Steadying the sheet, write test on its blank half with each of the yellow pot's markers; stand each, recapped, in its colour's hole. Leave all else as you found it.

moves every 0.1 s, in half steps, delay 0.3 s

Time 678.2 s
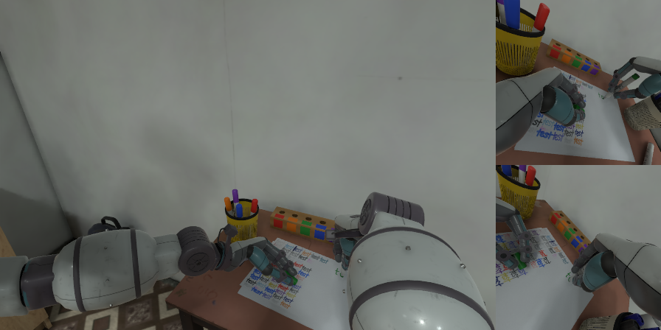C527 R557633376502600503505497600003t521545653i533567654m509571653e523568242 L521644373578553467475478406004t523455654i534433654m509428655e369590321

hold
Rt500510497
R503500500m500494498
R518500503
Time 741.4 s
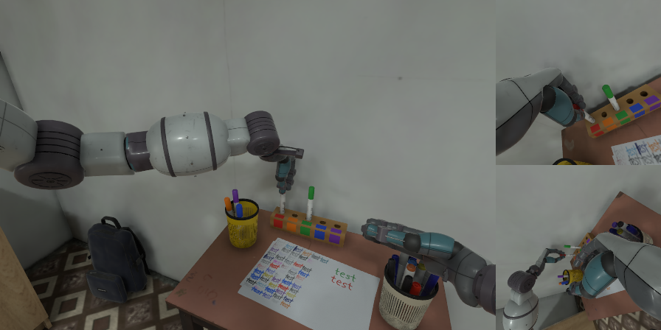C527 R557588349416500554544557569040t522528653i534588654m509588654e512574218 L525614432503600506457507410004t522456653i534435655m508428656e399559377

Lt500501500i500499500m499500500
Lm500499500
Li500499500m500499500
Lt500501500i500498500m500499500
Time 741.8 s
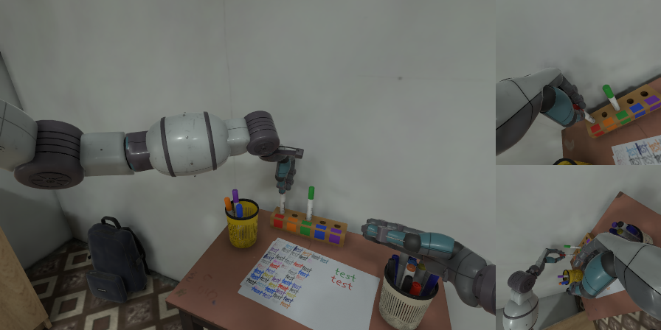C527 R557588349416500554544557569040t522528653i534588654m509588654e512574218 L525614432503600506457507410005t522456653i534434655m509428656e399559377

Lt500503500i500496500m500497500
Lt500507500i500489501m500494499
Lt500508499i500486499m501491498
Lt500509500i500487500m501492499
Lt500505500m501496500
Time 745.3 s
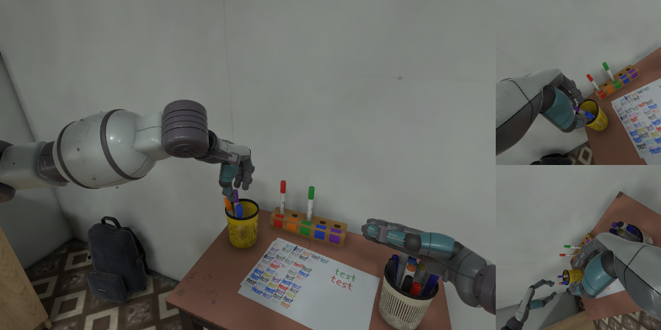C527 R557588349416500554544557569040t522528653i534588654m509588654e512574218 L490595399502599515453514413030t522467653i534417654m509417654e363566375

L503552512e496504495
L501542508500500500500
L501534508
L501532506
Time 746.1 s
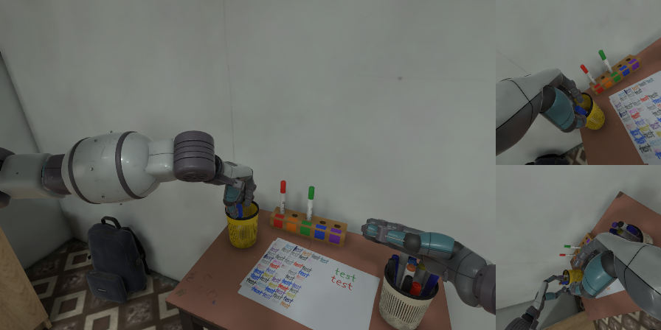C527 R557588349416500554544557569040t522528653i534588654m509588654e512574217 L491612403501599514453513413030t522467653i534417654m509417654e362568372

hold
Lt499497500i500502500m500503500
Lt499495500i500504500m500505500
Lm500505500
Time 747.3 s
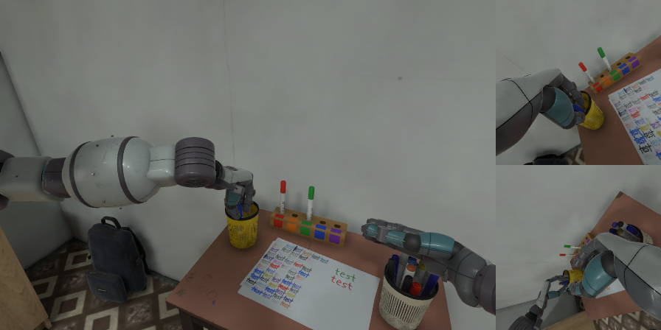C527 R557588349416500554544557569040t522528653i534588654m509588654e512574217 L491614403501599514453513413012t521459653i534425654m509427655e362569371

Li500505500
Li500505500
Lt500497500i499501500m500501500
Lt501493498i499501499m500502499
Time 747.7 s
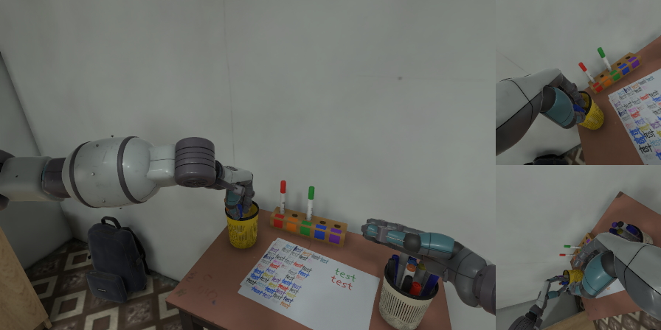C527 R557588349416500554544557569040t522528653i534588654m509588654e512574217 L491614403501599514453513413010t521459653i534430655m509427654e362569371

Lt501492498i499501499m500503499
L500498500
L500494500t500493498i499504498m500504498
L500482500t500492498
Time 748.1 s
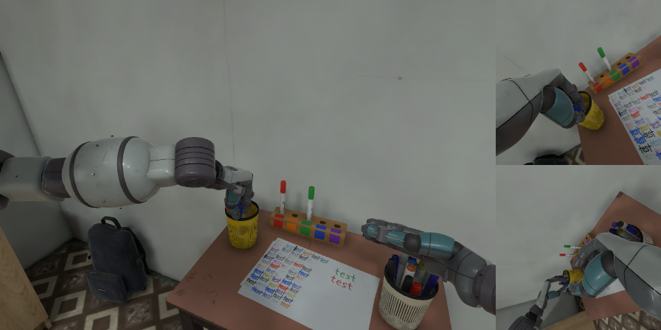C527 R557588349416500554544557569040t522528653i534588654m509588654e512574217 L491614403501599514453513413008t522458653i533432655m509428654e362569371

L500464500
L500442497m499505499e504486518
L499422494e507482523
L499408492t501491498i499504499m499505498e513482523
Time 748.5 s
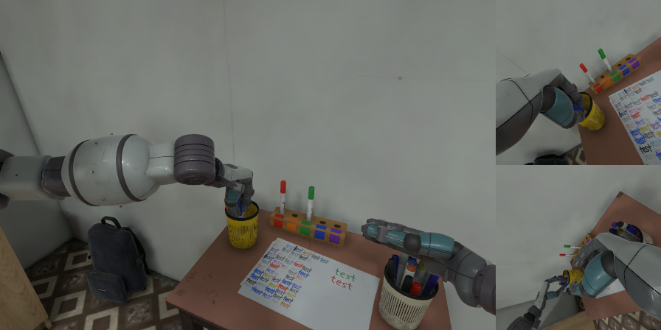C527 R557588349416500554544557569040t522528653i534588654m509588654e512574217 L491612403502599514453513413007t521457653i533432654m509428654e362569371

L497402490497498500500t501490497i499505499m500505497e516484522
L498402493492498497500t501488496m500506497e516484522
L498406496488498493500i499506498e511486518
L498420499483496487500e504490511
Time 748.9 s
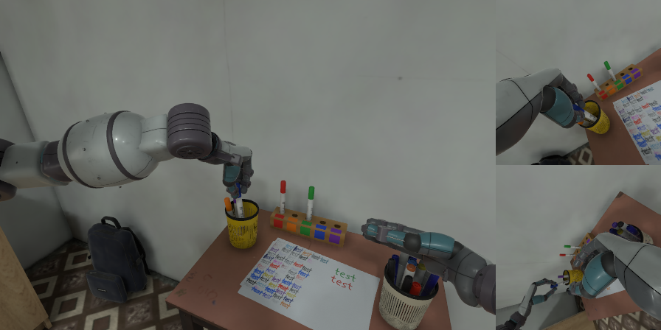C527 R557588349416500554544557569040t522528653i534588654m509588654e512574218 L491595402502599515453514413006t521457653i533432654m508428654e363565375

L502436501476494482500
L503460500473494479500
L506478499473492477500
L508490499473492477500
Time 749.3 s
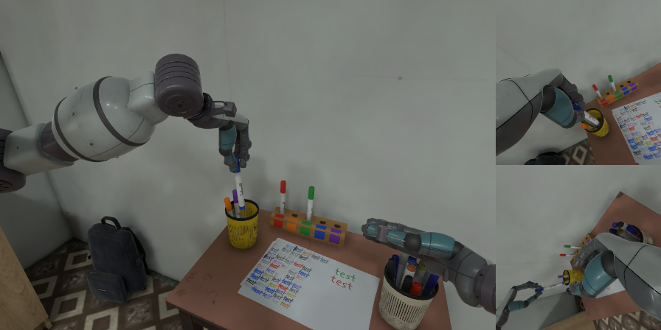C527 R557588349416500554544557569040t522528653i534588654m509588654e512574218 L491576401510599505457508410005t521456653i533433654m509428654e365562379

L510496497473494477500
L511498496473494477500
L509504494473492477500
L510506493474492478500e486520472
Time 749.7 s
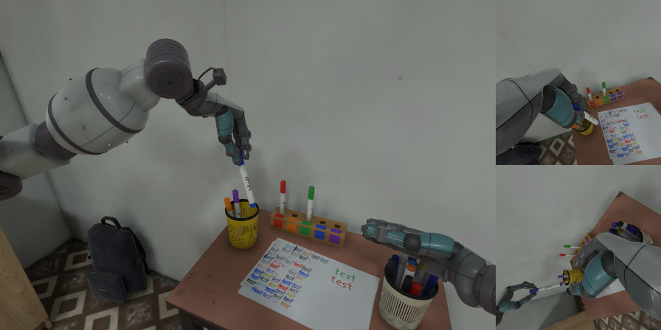C527 R557588349416500554544557569040t522528653i534588654m509588654e512574217 L493571400526595486462497408005t521456652i533433654m509428654e363565376

L511510488474494478500
L513510490473494477500
L513514490473492477500
L513516487473492477500
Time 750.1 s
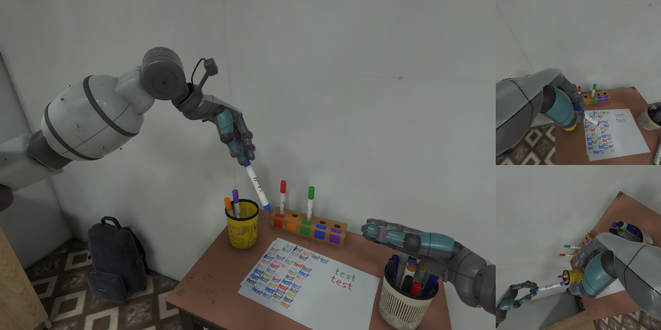C527 R557588349416500554544557569040t522528653i534588654m509588654e512574217 L496572398543585469465484408005t521456652i533433654m509428654e361570370

L513518483473494477500
L517520481473494477500
L519524479474492478500
L519526475474492478500
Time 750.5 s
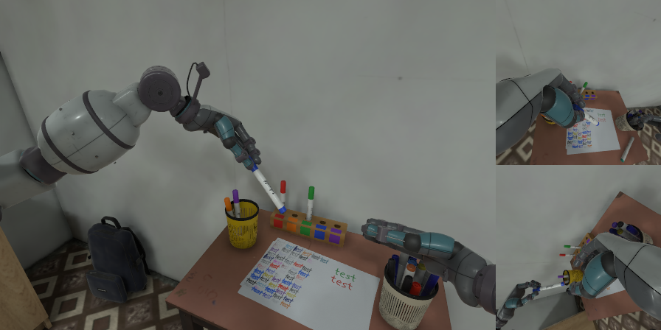C527 R557588349416500554544557569040t522528653i534588654m509588654e512574217 L500574394558569456466471411005t521456652i533433654m509428654e359575361

L519524475473492477500
L522526474473492477500
L523528473473492477500
L525530467473494477500
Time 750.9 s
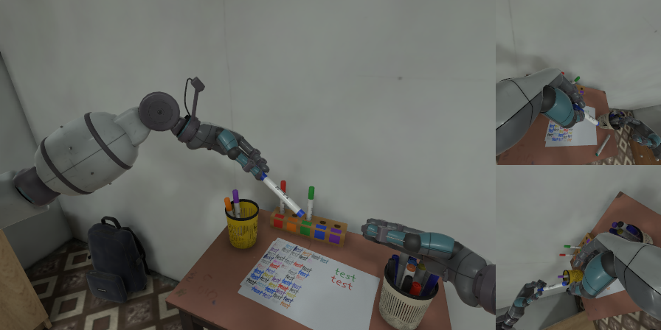C527 R557588349416500554544557569040t522528653i534588654m509588654e512574217 L504578389570548448464460416005t521456652i533433654m509428654e359581350

L528530463473494477500
L528530463474492478500
L528530463476492479500t500489497i499504498m500507497e505512451
L524524468479494481500e495506476
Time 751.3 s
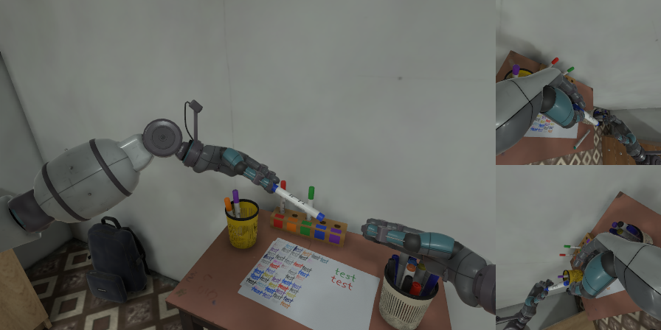C527 R557588349416500554544557569040t522528653i534588654m509588654e512574217 L510583383579524444460450423005t521456652i533433654m509428654e360586338

L516516479484496488500e491500496
L508512489490496493500e491500498
Lt500491497i499503499m499506497
L500502497t499493498i500502500m499505498
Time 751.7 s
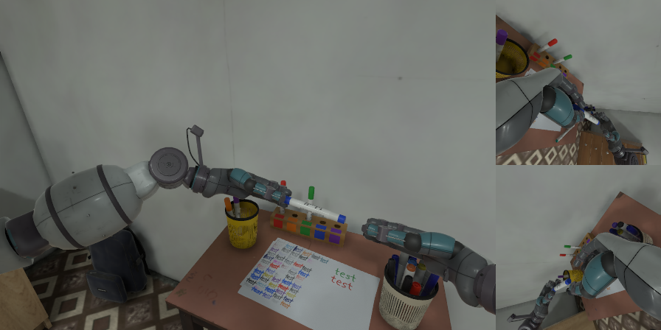C527 R557588349416500554544557569040t522528653i534588654m509588654e512574218 L516587376583503445456444430005t521456653i533433654m509428654e361588328

hold
L500500500
Li499503499
hold
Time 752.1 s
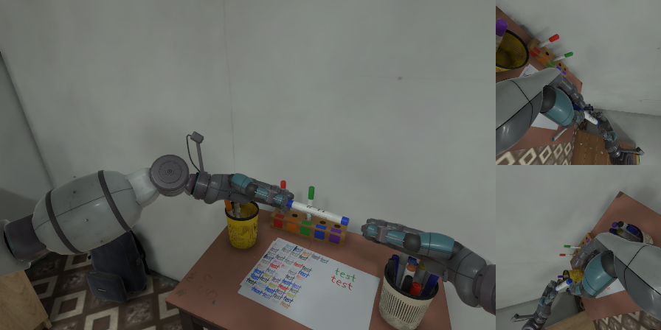C527 R557588349416500554544557569040t522528653i534588654m509588654e512574218 L517588375584500446456443431006t521457653i534432654m509428654e360588328

Rt500502500m500499500
R486498505t500505500i500497500m500496500
R467496513500502500500i500496500m500495500
R442496526498502499500
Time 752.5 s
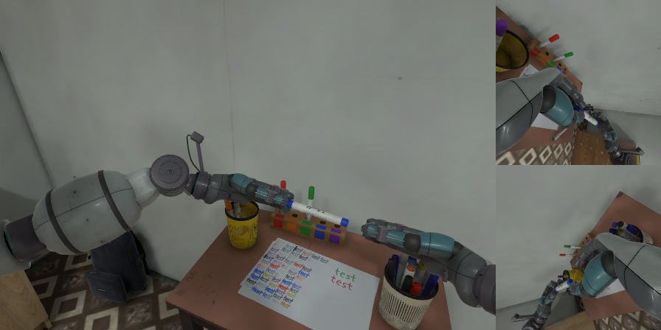C527 R557588349416500554544557569040t522528653i534588654m509588654e512574218 L517588375584500446456443431006t521457653i534433654m509428654e360588328

R425496539498502499500i500500501m500499500
R421496548t500506499i500499500m500498499
R421502551t500501500m500499500
R436500544t500499500
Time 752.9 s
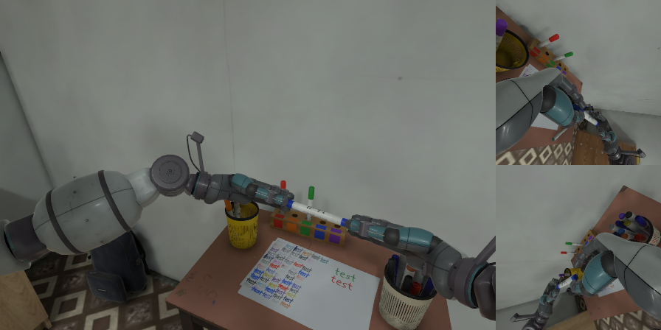C527 R548588353416501555545558568031t522533653i534584654m509584654e509576216 L517588375584500446456443431006t521457653i533433654m509428654e360588328

R452500534t499498500i500499500
R473500519
R488502506
hold
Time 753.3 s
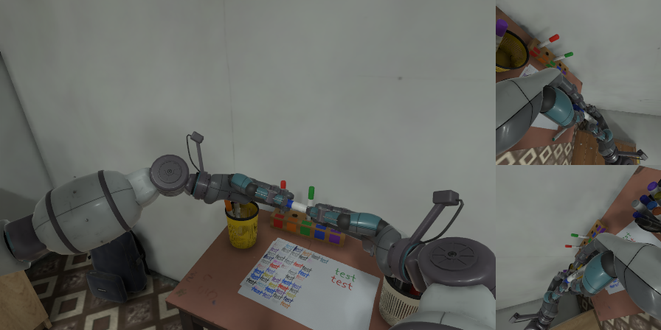C527 R533587363417500555545558568029t522534653i534584654m509583654e502580219 L517588375584500446456443431006t521457653i533433654m509428654e360588328

hold
hold
Rt500503500i500496500m500496500
Rt500504500m500495500
Ri500495500
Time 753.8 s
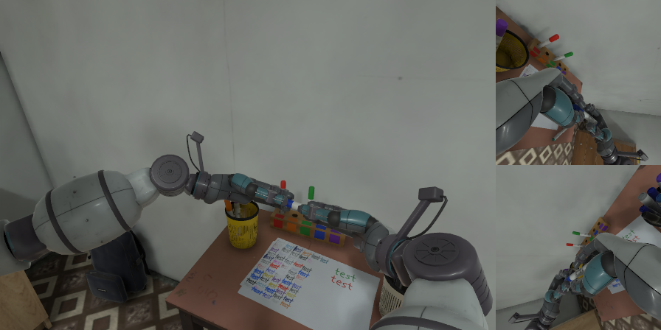C527 R530587364417501555545558568029t521534653i534583654m509583654e500581220 L517588375584500446456443431006t521457653i533433654m509428654e360588328

Rt500504500i500495500m500495500
Rt500503500i500495500m500495500
Rt500503500i500495500m500495500
Rt500503500i500495500m500495500
Rt500504500i500495500m500495500
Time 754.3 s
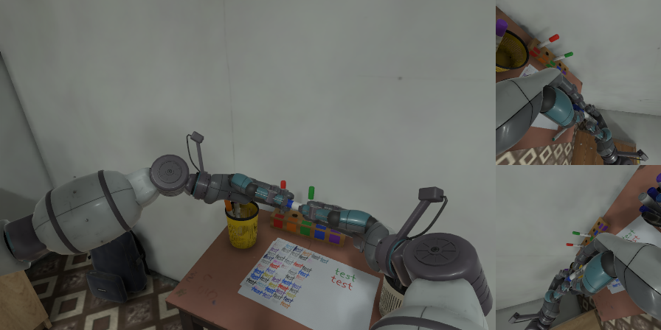C527 R530587364417501555545558568019t521538653i534578655m509577654e500581220 L517588375584500446456443431006t521457653i533433654m509428654e360588328

Rt500504500i500495500m500495500
Rt500504500i500495500m500498500
Rt500503499i499498499m500499499
Rt501507498i499497499m500497498
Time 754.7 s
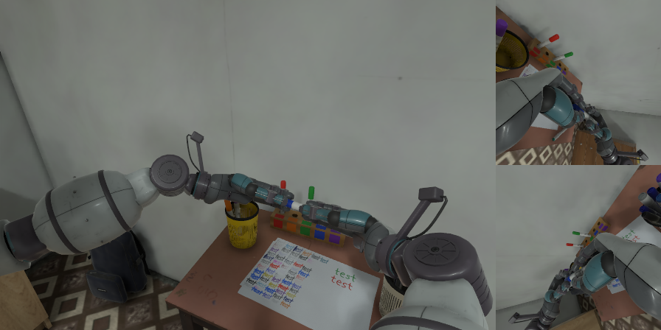C527 R530587364417501555545558568010t522542653i534572655m509571655e500581220 L517588375584500446456443431006t521457653i533433654m509428654e360588328

Rt501511496i498496497m500495497
hold
Rt501511497i499493498m500494498
hold
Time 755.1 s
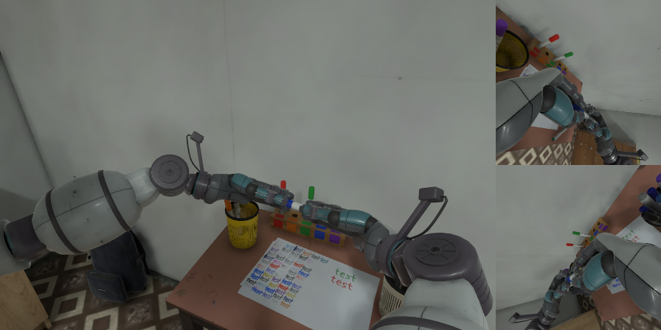C527 R530587364417501555545558568007t521543653i534570655m509570655e500581220 L517588375584500446456443431006t521457653i533433654m509428654e360588328

hold
Rm499494497
Lt501492498m500506497
Rt502518494i498491496m499490495 Lt501487496i499505498m500508496
